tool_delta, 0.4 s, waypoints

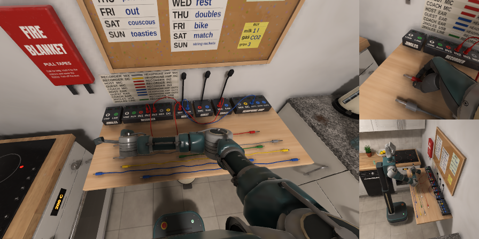R -291 601 315, -43 90 -4, -11 0 99, 3, tips 16 33 126, 16 59 126, 7 44 74, -10 40 66, -21 39 60. Base. Head -7 52. Camera 1542, 0 78 62, 100 0 0

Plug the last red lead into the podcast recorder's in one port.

R498501503499500500497t500515495i502487496m500500497r500500497l501500497 B500500500
